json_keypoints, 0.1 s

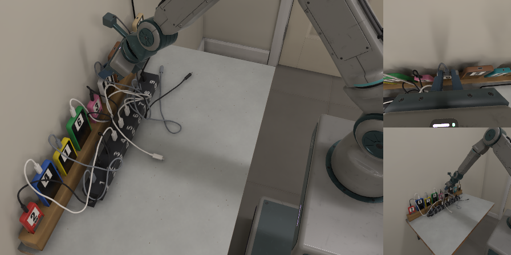R 715 -83 150, 69 1 -73, 1 -100 0, 19. Base. Camera 281 528 891, 18 -55 -81, -95 -31 -1
{"arm": {"points": [632.6, -84.2, 237.2, 714.7, -63.3, 150.1, 715.3, -102.2, 150.0]}, "base": [0.0, 0.0, 0.000]}

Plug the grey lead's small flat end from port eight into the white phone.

{"arm": {"points": [622.5, -84.3, 243.9, 704.8, -61.9, 156.9, 705.4, -103.8, 156.8]}}
